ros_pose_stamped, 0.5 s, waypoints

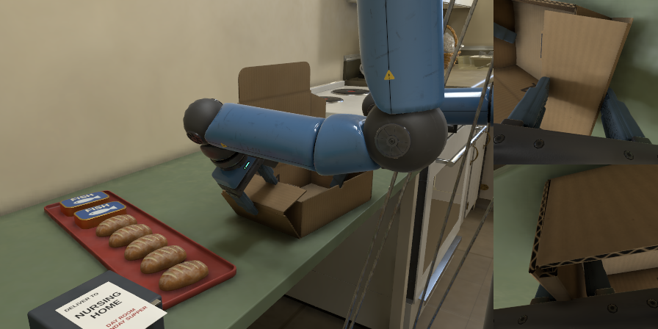R 347 -169 803, 41 1 -91, -1 100 0, 23. L 345 122 860, 6 -63 -77, -1 77 -64, 65. Base. Camera -216 702 1172, 69 -66 -30, -70 -71 -2
right_pose: {position: {x: 0.3468, y: -0.1686, z: 0.8027}, orientation: {x: -0.004, y: 0.978, z: 0.002, w: 0.209}}
right_gripper: {position: 0.0232}
left_pose: {position: {x: 0.3450, y: 0.1223, z: 0.8595}, orientation: {x: -0.015, y: 0.941, z: -0.337, w: 0.028}}
left_gripper: {position: 0.0652}
base: {forward: 0.0000, left: 0.0000, turn_left: 0.000}

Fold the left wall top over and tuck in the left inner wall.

right_pose: {position: {x: 0.3470, y: -0.1698, z: 0.7938}, orientation: {x: -0.004, y: 0.976, z: 0.000, w: 0.218}}
left_pose: {position: {x: 0.3440, y: 0.0853, z: 0.8630}, orientation: {x: -0.039, y: 0.961, z: -0.241, w: 0.130}}
left_gripper: {position: 0.0651}
base: {forward: 0.0001, left: 0.0000, turn_left: 0.000}
